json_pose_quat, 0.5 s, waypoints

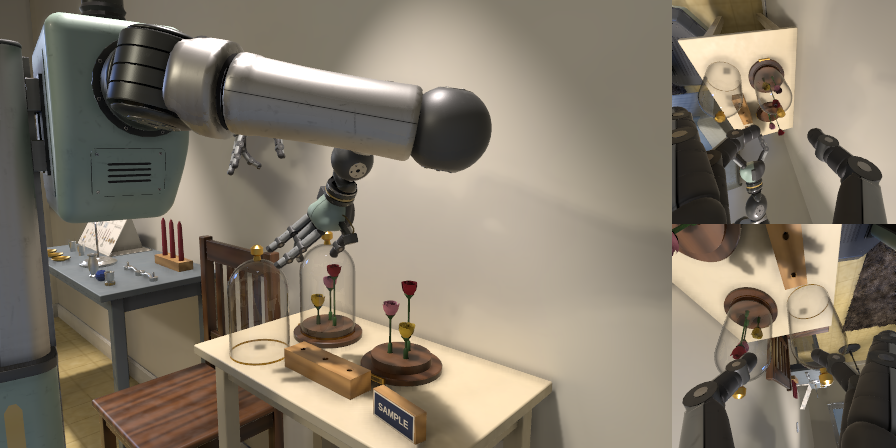R 428 -21 247, 2 55 -84, -100 4 0, 62, tips 0 -41 145, 23 100 132, 0 39 146, -23 99 132. L 469 278 439, 32 -37 -87, 94 6 32, 54, tips 0 37 145, 23 -101 131, 0 -35 146, -23 -103 129. Base. Camera -100 -867 465, 55 82 -15, 83 -56 -1
{"right": {"position": [0.428, -0.021, 0.247], "rotation": [0.204, -0.662, 0.693, 0.199], "gripper": 0.062, "thumb": [0.000, -0.041, 0.145], "index": [0.023, 0.100, 0.132], "middle": [0.000, 0.039, 0.146], "ring": [-0.023, 0.099, 0.132]}, "left": {"position": [0.469, 0.278, 0.439], "rotation": [0.254, 0.685, 0.683, -0.018], "gripper": 0.054, "thumb": [0.000, 0.037, 0.145], "index": [0.023, -0.101, 0.131], "middle": [0.000, -0.035, 0.146], "ring": [-0.023, -0.103, 0.129]}, "base": [0.000, 0.000, 0.000]}

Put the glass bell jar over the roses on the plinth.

{"right": {"position": [0.360, 0.067, 0.287], "rotation": [0.184, -0.723, 0.631, 0.214], "gripper": 0.063, "index": [0.023, 0.103, 0.128], "ring": [-0.023, 0.103, 0.129]}, "left": {"position": [0.469, 0.279, 0.439], "gripper": 0.055, "index": [0.023, -0.103, 0.128], "middle": [0.000, -0.036, 0.146], "ring": [-0.023, -0.102, 0.129]}}
